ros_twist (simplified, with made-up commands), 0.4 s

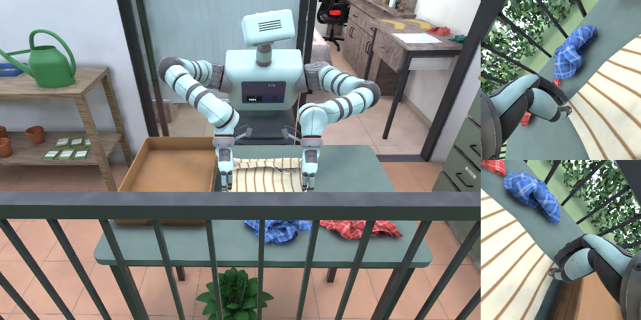R 705 -120 858, -4 0 -100, 100 0 -4, 17, tips 13 25 105, 18 54 106, 3 54 105. L 710 113 857, -4 0 -100, -100 1 4, 11, tips 13 -29 103, 18 -52 104, 4 -53 104. Base. Camera 1416 -46 1468, -81 -4 -59, -3 100 -2

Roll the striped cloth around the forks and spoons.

right_twist: {linear: {x: 0.016, y: -0.002, z: -0.033}, angular: {x: 0.01, y: -0.09, z: 0.00}}
right_gripper: {position: 0.017}
right_thumb: {thumb_x: 0.000, thumb_y: 0.000, thumb_z: 0.000}
right_index: {index_x: 0.000, index_y: 0.000, index_z: 0.000}
right_middle: {middle_x: 0.000, middle_y: 0.000, middle_z: 0.000}
left_twist: {linear: {x: 0.015, y: -0.002, z: -0.030}, angular: {x: -0.01, y: -0.08, z: 0.00}}
left_gripper: {position: 0.017}
left_thumb: {thumb_x: 0.000, thumb_y: 0.000, thumb_z: 0.000}
left_index: {index_x: 0.000, index_y: 0.000, index_z: 0.000}
left_middle: {middle_x: 0.000, middle_y: 0.000, middle_z: 0.000}
cmd_vel: {linear: {x: 0.000, y: 0.000}, angular: {z: 0.000}}
